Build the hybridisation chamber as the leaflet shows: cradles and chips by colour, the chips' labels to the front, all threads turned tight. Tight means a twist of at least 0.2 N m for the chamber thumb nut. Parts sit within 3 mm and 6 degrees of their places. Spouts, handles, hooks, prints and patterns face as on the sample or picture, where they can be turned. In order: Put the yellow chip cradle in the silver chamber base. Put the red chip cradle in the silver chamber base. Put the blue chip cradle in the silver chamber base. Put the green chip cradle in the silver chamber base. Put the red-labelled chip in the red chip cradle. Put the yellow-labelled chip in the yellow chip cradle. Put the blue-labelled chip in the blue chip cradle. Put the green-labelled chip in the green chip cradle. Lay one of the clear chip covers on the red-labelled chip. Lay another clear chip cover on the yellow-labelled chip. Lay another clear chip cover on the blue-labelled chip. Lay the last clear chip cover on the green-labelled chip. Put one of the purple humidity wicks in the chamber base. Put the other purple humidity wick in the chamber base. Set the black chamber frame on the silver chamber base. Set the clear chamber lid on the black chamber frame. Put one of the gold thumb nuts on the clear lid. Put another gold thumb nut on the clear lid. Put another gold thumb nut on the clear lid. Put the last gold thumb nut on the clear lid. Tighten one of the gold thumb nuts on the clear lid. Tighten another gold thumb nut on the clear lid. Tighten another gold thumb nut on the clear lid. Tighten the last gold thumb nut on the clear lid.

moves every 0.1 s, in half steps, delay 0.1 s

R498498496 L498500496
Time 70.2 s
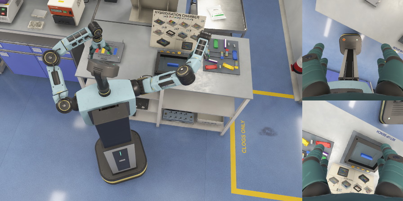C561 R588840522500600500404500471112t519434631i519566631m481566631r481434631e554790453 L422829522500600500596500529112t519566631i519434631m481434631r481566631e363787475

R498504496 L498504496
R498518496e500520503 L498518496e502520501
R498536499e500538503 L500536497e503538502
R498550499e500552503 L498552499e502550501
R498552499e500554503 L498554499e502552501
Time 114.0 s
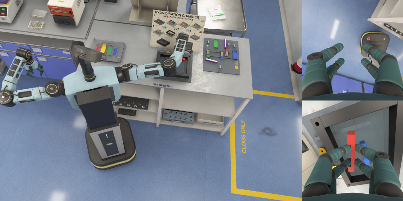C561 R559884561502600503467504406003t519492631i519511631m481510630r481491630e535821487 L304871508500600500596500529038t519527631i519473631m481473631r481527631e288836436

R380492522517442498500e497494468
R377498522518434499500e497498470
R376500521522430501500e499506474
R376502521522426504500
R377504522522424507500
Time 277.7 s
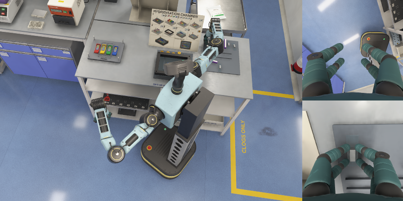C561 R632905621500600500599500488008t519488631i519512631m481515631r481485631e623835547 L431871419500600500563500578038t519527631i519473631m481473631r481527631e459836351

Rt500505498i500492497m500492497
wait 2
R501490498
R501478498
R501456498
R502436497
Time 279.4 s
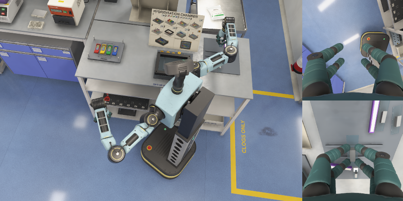C561 R651882597501600501599499488008t519488631i519512631m481512631r481488631e641828521 L431871419500600500563500578038t519527631i519473631m481473631r481527631e459836351

R456494386
R419492418
R389490464
R372490500
R367492527e493498552
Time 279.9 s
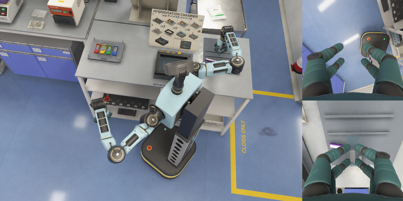C561 R641881576501600501599499488008t519488631i519512631m481512631r481488631e646825499 L431871419500600500563500578038t519527631i519473631m481473631r481527631e459836351

R366494541e489504574
R368492548
R369492546
R379500521
R388508492
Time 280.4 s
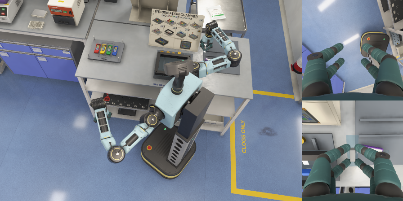C561 R612879584501600500599499488008t519488631i519512631m481512631r481488631e643825514 L431871419500600500563500578038t519527631i519473631m481473631r481527631e459836351

R387510477e487506538
R381508475e480510550
R372502490e468518571
R367496507
R365492518
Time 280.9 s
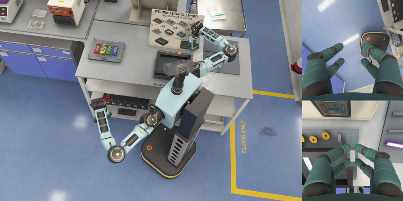C561 R587880582501600500599499488008t519488631i519512631m481512631r481488631e638826526 L431871419500600500563500578038t519527631i519473631m481473631r481527631e459836351

R366492524
R382496536
R405504543
R440516540
R471526525
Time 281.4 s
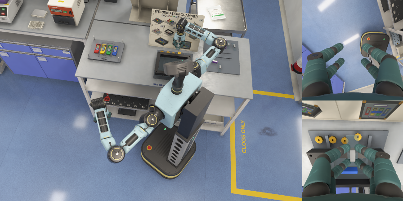C561 R560880588501600499599499488008t519488631i519512631m481512631r481488631e623832546 L431871419500600500563500578038t519527631i519473631m481473631r481527631e459836351

R493524512
hold
hold
hold
hold
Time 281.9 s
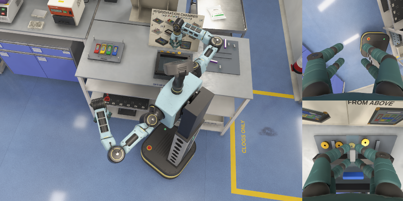C561 R556883591500600500599500488008t519488631i519512631m481512631r481488631e620834549 L431871419500600500563500578038t519527631i519473631m481473631r481527631e459836351

hold
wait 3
B503502505
B512506518
R498500499 B523513535
B532519550
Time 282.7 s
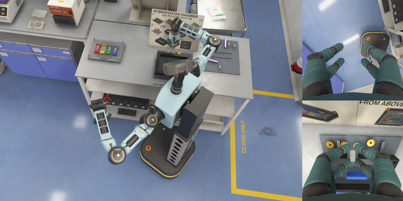C561 R548883592499600500600501492008t519488631i519512631m481512631r481488631e615834551 L429870415499600500560501580038t519527631i519473631m481473631r481527631e458836349

B537522558
B537522559
B533519552
B524514538
B512507520
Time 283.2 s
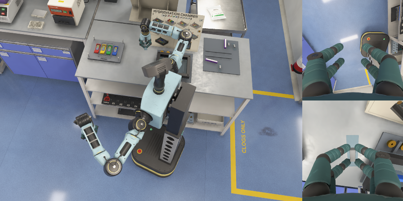C561 R493884589501600500599499512008t519488631i519512631m481512631r481488631e569834563 L412872392501600500542500591038t519527631i519473631m481473631r481527631e457836333

B507502511
B513501519
B526503536
B537505551
R483502499 B543507559
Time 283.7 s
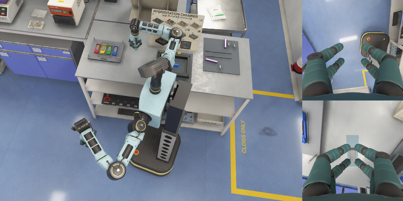C561 R472883588499600500598501522008t519488631i519512631m481512631r481488631e548834567 L411870383499600500533501594038t519527631i519473631m481473631r481527631e458836329

B543507558
B537506550
B526504536
B513502519
hold
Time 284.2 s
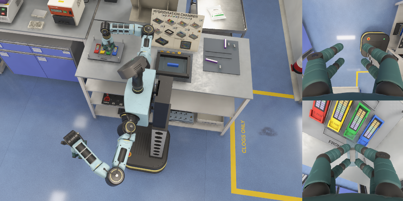C561 R424884579501600500592499539008t519488631i519512631m481512631r481488631e503833573 L401871366501600500516500599038t519527631i519473631m481473631r481527631e461836321

hold
hold
hold
hold
hold
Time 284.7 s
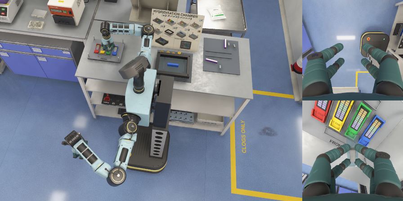C561 R425884579500600500592500539008t519488631i519512631m481512631r481488631e501834573 L402871366500600500515500599038t519527631i519473631m481473631r481527631e461836321

hold
R496498505
R486500509
R468502519500502500500
R457504527500506500500
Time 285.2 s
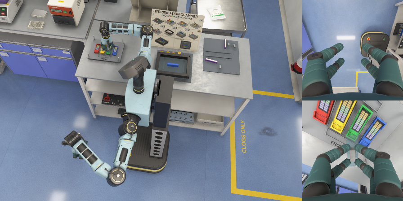C561 R423884580500600500592500539008t519488631i519512631m481512631r481488631e500834574 L402871366500600500515500599038t519527631i519473631m481473631r481527631e461836321

R440504540500522500500
R426506551500540500500
R415510559502558501500
R412518559502566501500
R421532551502562501500
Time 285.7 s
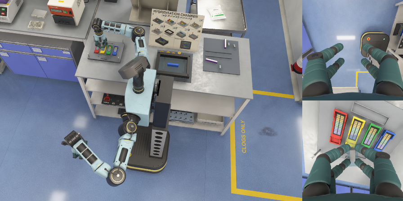C561 R408885590501600499599500516008t519488631i519512631m481512631r481488631e484839574 L402871366500600500515500599038t519527631i519473631m481473631r481527631e461836321

R436544542503552500500
R461548528504534501500
R482542514
R496528505
hold
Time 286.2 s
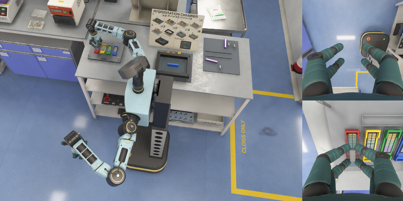C561 R397895597500600500599499487008t519488631i519512631m481512631r481488631e469844569 L402871366500600500515500599038t519527631i519473631m481473631r481527631e461836321

hold
hold
hold
R501506498504500501500
R502512497508500499500
R502516497508500499500
